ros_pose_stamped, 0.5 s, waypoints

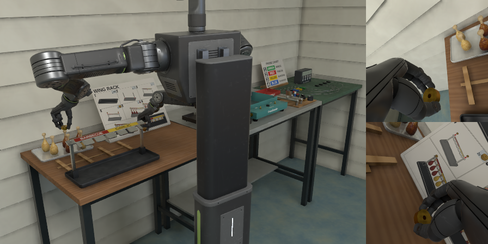R 590 -27 915, 0 0 -100, 77 64 0, 20, tips 13 21 104, 20 53 105, 5 54 105, -8 33 50, -17 33 46. L 384 430 1078, 0 0 -100, -78 -62 0, 20, tips 13 -21 104, 20 -53 105, 5 -54 105, -9 -36 47, -18 -35 43. Base. Camera -999 740 1534, 80 -51 -32, -54 -84 -2
right_pose: {position: {x: 0.5903, y: -0.0274, z: 0.9145}, orientation: {x: 0.427, y: 0.904, z: -0.001, w: 0.001}}
right_gripper: {position: 0.0195}
right_thumb: {thumb_x: 0.0131, thumb_y: 0.0214, thumb_z: 0.1043}
right_index: {index_x: 0.0202, index_y: 0.0532, index_z: 0.1052}
right_middle: {middle_x: 0.0049, middle_y: 0.0540, middle_z: 0.1050}
right_ring: {ring_x: -0.0081, ring_y: 0.0334, ring_z: 0.0503}
right_little: {little_x: -0.0175, little_y: 0.0330, little_z: 0.0456}
left_pose: {position: {x: 0.3836, y: 0.4301, z: 1.0782}, orientation: {x: -0.901, y: 0.434, z: 0.002, w: 0.001}}
left_gripper: {position: 0.0196}
left_thumb: {thumb_x: 0.0134, thumb_y: -0.0209, thumb_z: 0.1042}
left_index: {index_x: 0.0202, index_y: -0.0527, index_z: 0.1050}
left_middle: {middle_x: 0.0054, middle_y: -0.0535, middle_z: 0.1052}
left_ring: {ring_x: -0.0088, ring_y: -0.0359, ring_z: 0.0473}
left_little: {little_x: -0.0183, little_y: -0.0349, little_z: 0.0430}
base: {forward: 0.0000, left: 0.0000, turn_left: 0.000}

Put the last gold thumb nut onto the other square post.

right_pose: {position: {x: 0.5844, y: -0.0233, z: 0.9264}, orientation: {x: 0.407, y: 0.913, z: -0.001, w: 0.000}}
right_gripper: {position: 0.0047}
right_thumb: {thumb_x: 0.0151, thumb_y: 0.0414, thumb_z: 0.0984}
right_index: {index_x: 0.0189, index_y: 0.0445, index_z: 0.1023}
right_middle: {middle_x: 0.0049, middle_y: 0.0439, middle_z: 0.1009}
right_ring: {ring_x: -0.0081, ring_y: 0.0344, ring_z: 0.0480}
right_little: {little_x: -0.0176, little_y: 0.0340, little_z: 0.0432}
left_pose: {position: {x: 0.3764, y: 0.4295, z: 1.0809}, orientation: {x: -0.891, y: 0.454, z: 0.002, w: 0.000}}
left_gripper: {position: 0.0046}
left_thumb: {thumb_x: 0.0147, thumb_y: -0.0417, thumb_z: 0.0974}
left_index: {index_x: 0.0182, index_y: -0.0421, index_z: 0.1012}
left_middle: {middle_x: 0.0044, middle_y: -0.0432, middle_z: 0.1010}
left_ring: {ring_x: -0.0090, ring_y: -0.0362, ring_z: 0.0472}
left_little: {little_x: -0.0177, little_y: -0.0342, little_z: 0.0437}
base: {forward: 0.0002, left: 0.0000, turn_left: 0.000}
